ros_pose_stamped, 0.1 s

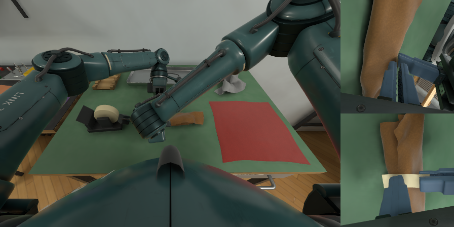R 374 43 846, 55 -1 -84, 83 12 54, 0. L 413 44 866, -75 1 -66, -65 -11 75, 5. Base. Head 0 50. Camera 106 0 1228, 64 0 -77, 0 -100 0
right_pose: {position: {x: 0.3737, y: 0.0435, z: 0.8464}, orientation: {x: 0.637, y: 0.716, z: 0.185, w: 0.216}}
right_gripper: {position: 0.0000}
left_pose: {position: {x: 0.4129, y: 0.0437, z: 0.8661}, orientation: {x: 0.677, y: -0.609, z: -0.311, w: 0.274}}
left_gripper: {position: 0.0049}
base: {forward: 0.0000, left: 0.0000, turn_left: 0.000}
head: {pan: 0.001, tilt: 0.872}

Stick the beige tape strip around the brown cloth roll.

right_pose: {position: {x: 0.3738, y: 0.0435, z: 0.8463}, orientation: {x: 0.637, y: 0.716, z: 0.185, w: 0.216}}
left_pose: {position: {x: 0.4119, y: 0.0437, z: 0.8672}, orientation: {x: 0.676, y: -0.609, z: -0.311, w: 0.274}}
left_gripper: {position: 0.0119}
base: {forward: -0.0001, left: 0.0000, turn_left: 0.000}
head: {pan: 0.003, tilt: 0.872}
